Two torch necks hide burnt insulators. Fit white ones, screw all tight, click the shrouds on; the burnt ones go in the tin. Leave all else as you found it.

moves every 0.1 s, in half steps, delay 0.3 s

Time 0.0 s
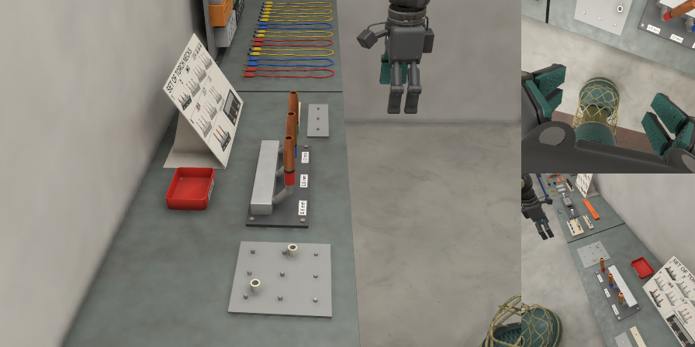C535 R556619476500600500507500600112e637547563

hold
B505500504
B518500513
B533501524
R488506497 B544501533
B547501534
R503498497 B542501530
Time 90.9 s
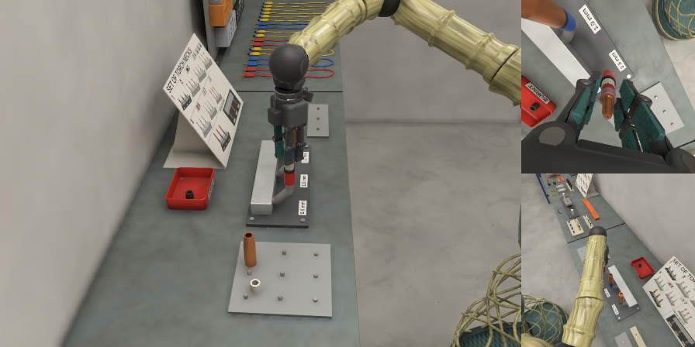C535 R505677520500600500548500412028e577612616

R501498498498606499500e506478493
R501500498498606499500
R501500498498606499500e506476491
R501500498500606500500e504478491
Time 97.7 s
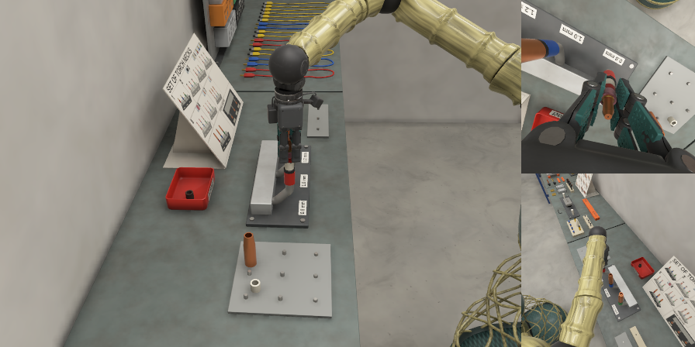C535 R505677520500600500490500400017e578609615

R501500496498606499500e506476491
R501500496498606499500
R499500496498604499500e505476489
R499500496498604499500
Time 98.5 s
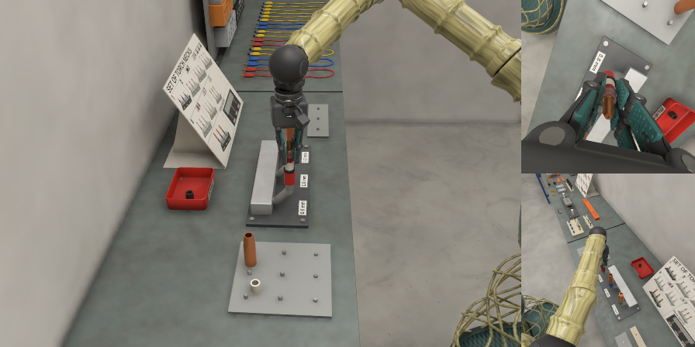C535 R505677520500600500400500499017e581599611

R499500496498608499500e509466482
R499498496500610500500e509466480
R499498498500610500500
R499498498498604499500e511462474
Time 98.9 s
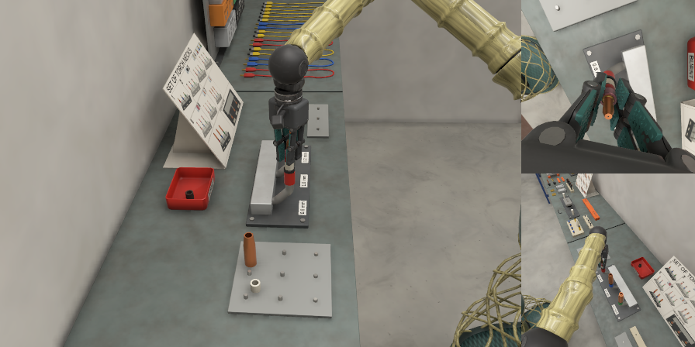C535 R505677520500600500437500578017e583590606

R499498498500590500500
R499498498500580500500e510470478
R499498498500576500500
R499498498499568502500
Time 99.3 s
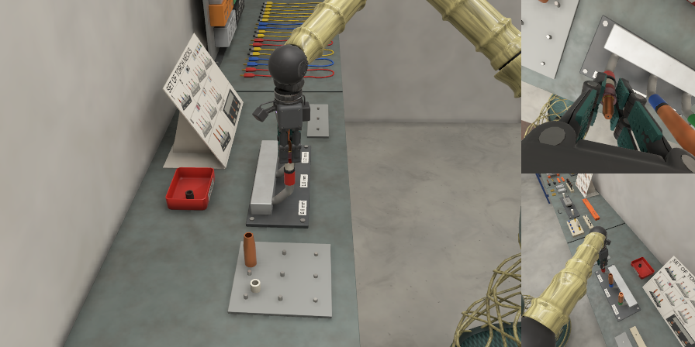C535 R505677520500600500508500600016e586582601

R501500498500488500500e498506506
hold
hold
hold
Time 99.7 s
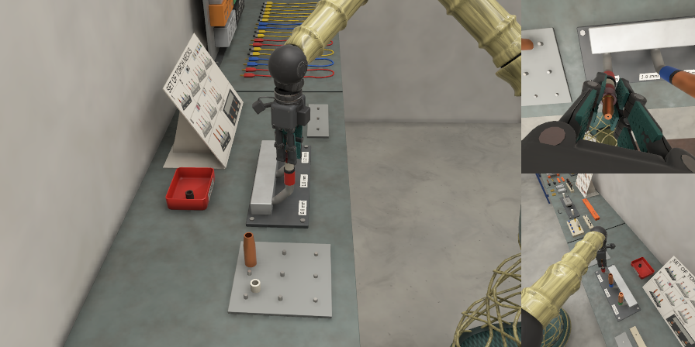C535 R505677520500600501538499592016e587578598

hold
R501500498500510500500
R501500498499522502500
R501500498499518502500
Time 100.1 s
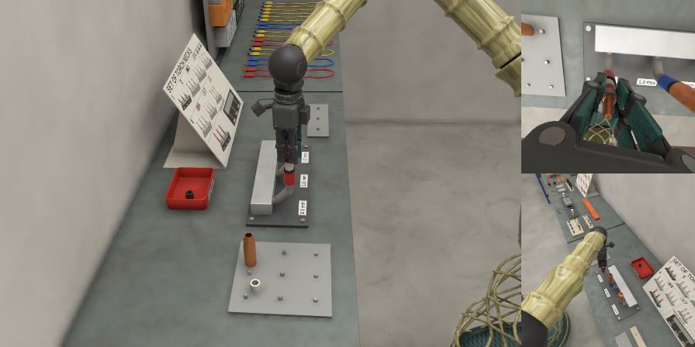C535 R505677520501600500531499595016e586580599

hold
hold
R500500500500502500525
hold
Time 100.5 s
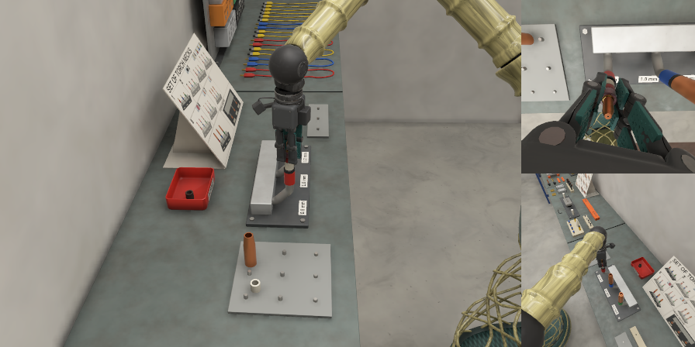C535 R505677520500600500540500591016e587578598

R500500500
hold
hold
hold
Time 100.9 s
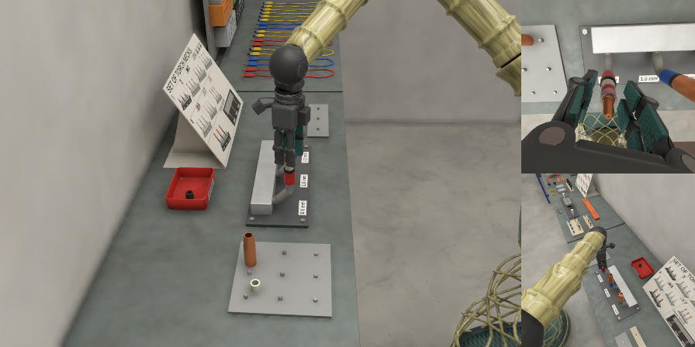C535 R505677520500600500541500591042e587578598

R501484498
R500466500500502500500e509494504
R500440500e517488505
R501422498e522480502
R500420494500502500500
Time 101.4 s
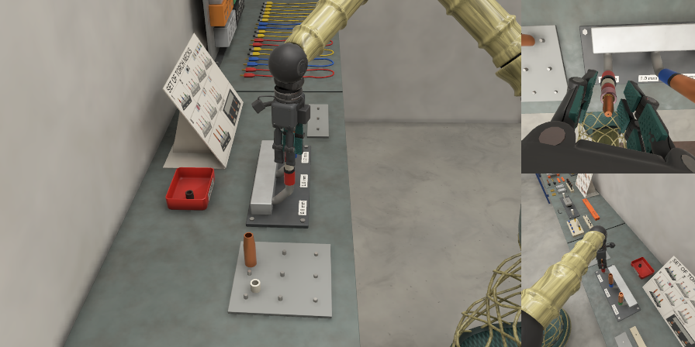C535 R505674520500600500542500591041e588577598

R497432489500506500500
R488454474501516498500
R476476457501526498500e482484452
R464500433500534500500e465488431
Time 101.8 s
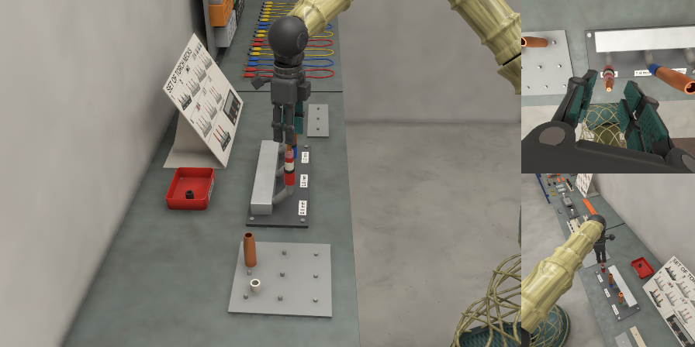C535 R505658519499600500544501590041e592572597

R456522416500540500500e453492413
R454538409500542500500e445498403
R450548406500542500500e444506400
R452556409499542502500e446514401
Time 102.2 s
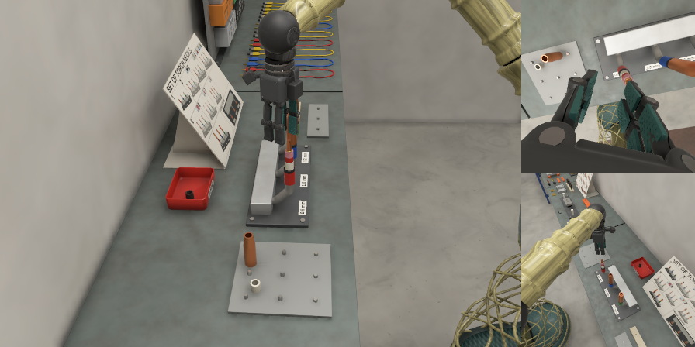C535 R498657506500600500564500577041e586569582

R453560411499542502500e449520404
R456566414499542502500e451526404
R459572421499542502500e454530409
R467576436498542501500e460532423
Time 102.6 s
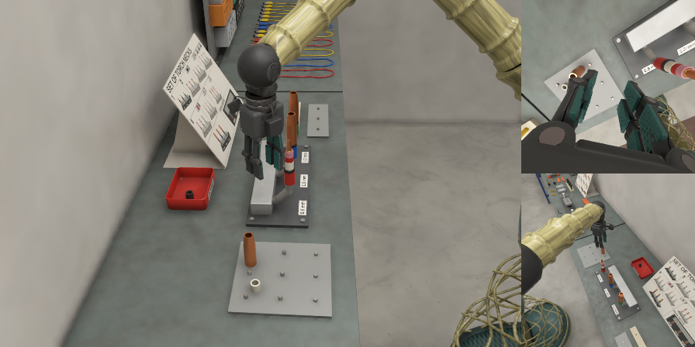C535 R488668486501600501585499553041e574572560

R475574454498538501500e468528440
R486558474499528502500e479522461
R494542490499518502500
R499522498
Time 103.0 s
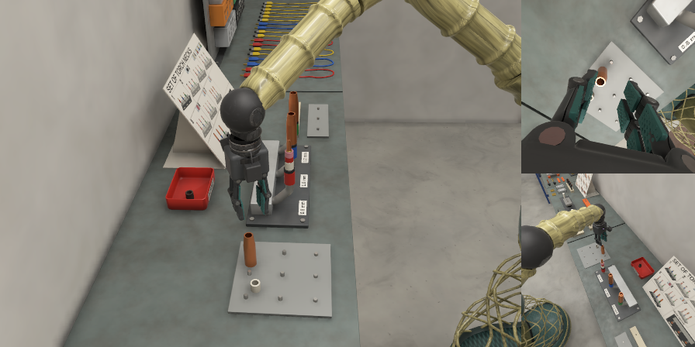C535 R481683472501600500597499525041e566579543

hold
hold
hold
R500514500
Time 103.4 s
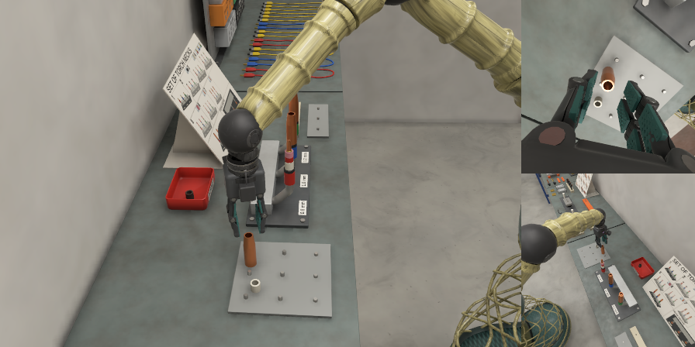C535 R480689470500600500598500518041e564581540

R500528500500502500500
R500548500
R500558500
R500562500e481528495
R500558500e480528497
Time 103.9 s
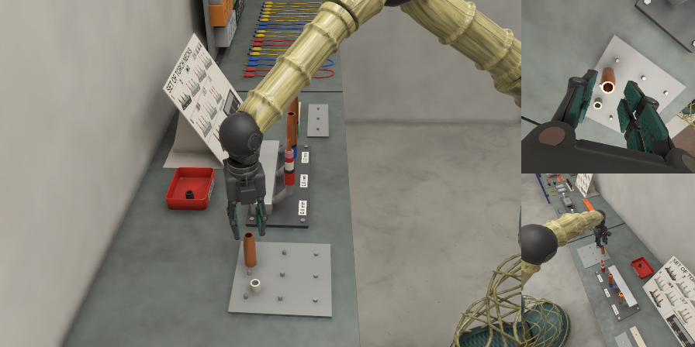C535 R480693470500600500599500517041e563583539

R500544500e486520496
R502528499e493512496
R502512499e496506499
R500504500
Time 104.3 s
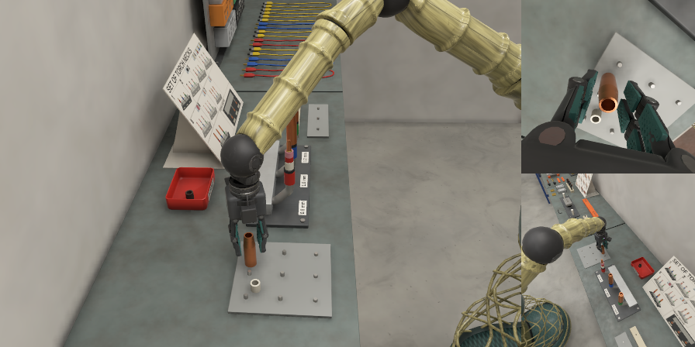C535 R480706471500600500599500517041e559588538

hold
hold
R500498500500500500460
R500498500500500500460
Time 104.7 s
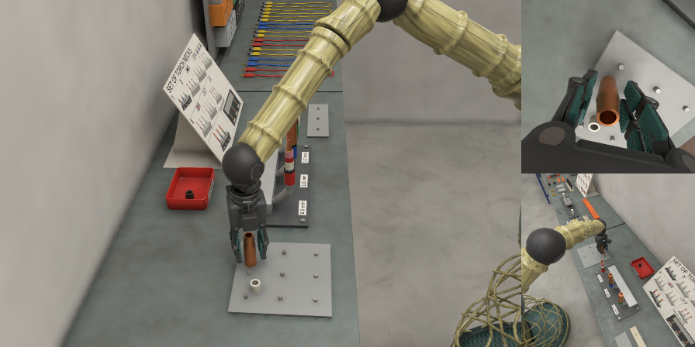C535 R480709470500600500599500517041e558589538

R500500500500500500460
hold
hold
R502500501
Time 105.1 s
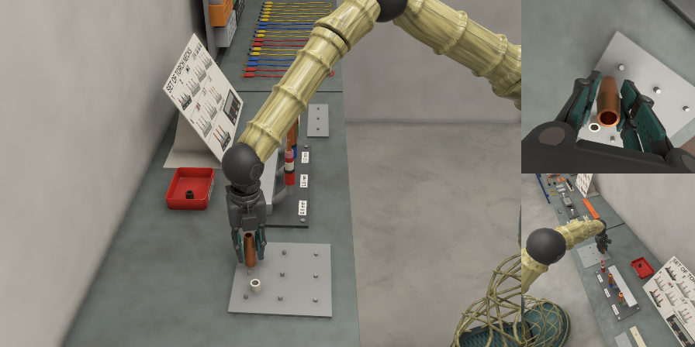C535 R480708470500600500599500517025e558589538

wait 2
R500500500
R500498500
R500484500
R500464500500498500500
R501436502500490500500
R505414505502480501500e524468527
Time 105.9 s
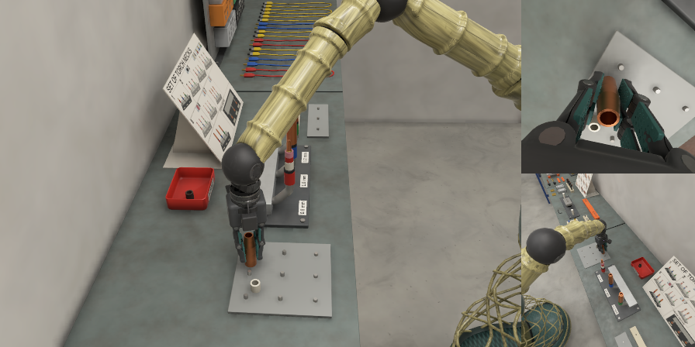C535 R480708471500600500599500517024e558589538

R509398515502466501500e528466543
R514390524500456500500e532464552
R519390536500448500500e535464563
R525394546500446500500e537468572
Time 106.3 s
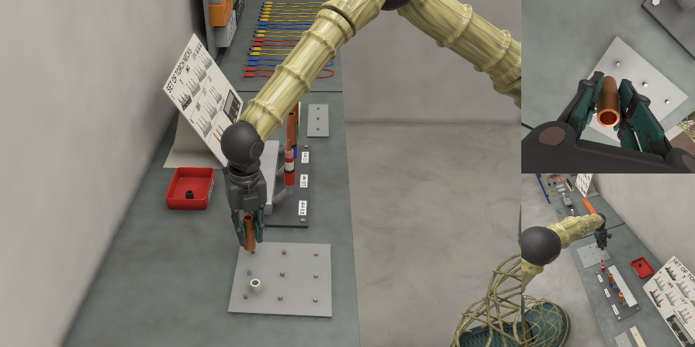C535 R481691472500600500595500531024e564582543

R532404560501444498500e541474581
R537412570501444498500e543478588
R541422579501444498500e545484595
R545432586502444499500e549490598
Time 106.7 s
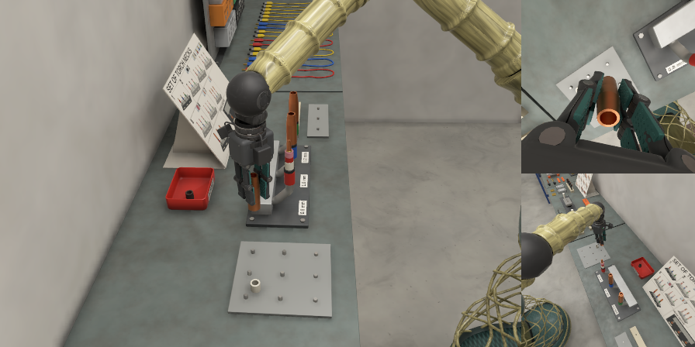C535 R486668482499600500575501566024e572574559

R548442591502444499500e552496601
R550450592501444498500e552504601
R549462589501444498500e549512598
R543480582502448499500e542518585
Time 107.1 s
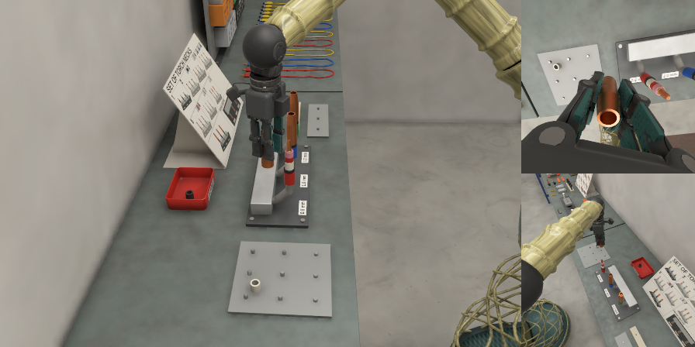C535 R495654500499600500543500590024e582572580

R532504560502460499500e528522565
R521526537502472499500
R510544517501484498500
R502552507500494500500
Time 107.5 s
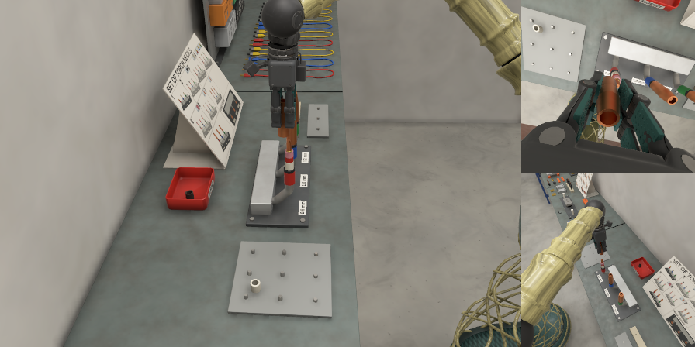C535 R504649517499600500507500600024e591575599

R502548501
R502534499e490514506
R502516499e494512507
Re498504501
